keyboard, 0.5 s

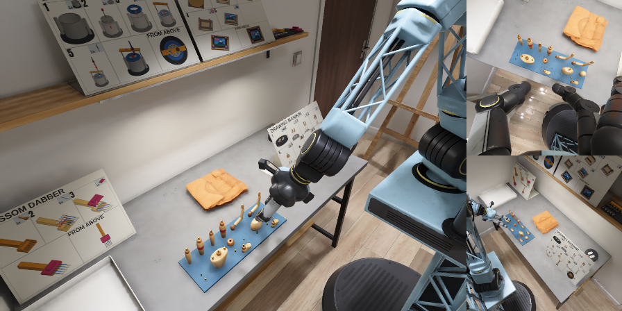R 65 585 570, -42 86 27, 50 -3 87, 40, tips 0 -38 176, 30 125 157, 0 26 178, -30 125 157. Base. Camera 880, -3 57 82, 100 6 0

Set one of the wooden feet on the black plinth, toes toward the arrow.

> d1 f3 w3 x14 thumb 0 6 0 index 0 1 -1 middle 0 -3 0 ring 0 1 -1
